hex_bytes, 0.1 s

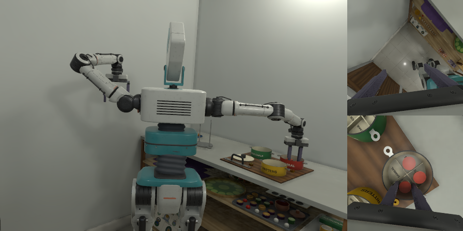R 776 487 1503, 0 100 0, 99 0 -14, 44. L -355 165 1584, 0 100 0, 100 0 7, 128. Base. Camera 527, 1 15 99, 100 -6 0

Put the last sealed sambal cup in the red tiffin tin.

8008007CD800800800A7A800800800800800800000800800800
